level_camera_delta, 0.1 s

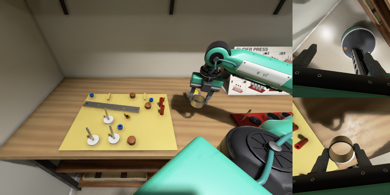R 237 372 406, -1 100 1, 96 1 -28, 56. L -460 200 -60, 0 100 0, 80 0 61, 110. Base. Head -37 42. Camera 528, 0 66 75, 100 0 0

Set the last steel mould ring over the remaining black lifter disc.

R555501501500507499489 L500500500500500500500 B500500500 E501500
